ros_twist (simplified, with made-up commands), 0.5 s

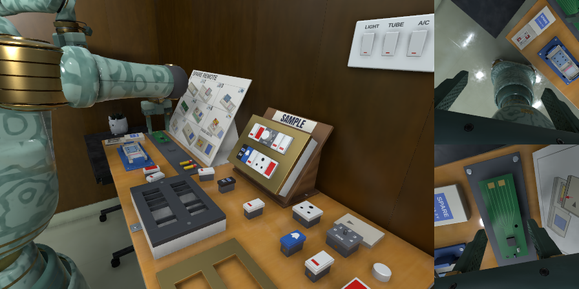R 581 -29 42, 0 0 -100, 86 -51 0, 61. L 400 153 278, 0 0 -100, 0 -100 0, 110. Base. Camera -83 -686 350, 80 46 -38, 50 -87 0

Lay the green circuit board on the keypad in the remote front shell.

right_twist: {linear: {x: 0.002, y: 0.000, z: -0.035}, angular: {x: -0.01, y: 0.01, z: 0.01}}
right_gripper: {position: 0.061}
left_twist: {linear: {x: 0.000, y: 0.000, z: 0.000}, angular: {x: 0.00, y: 0.00, z: 0.00}}
left_gripper: {position: 0.110}
cmd_vel: {linear: {x: 0.000, y: 0.000}, angular: {z: 0.000}}
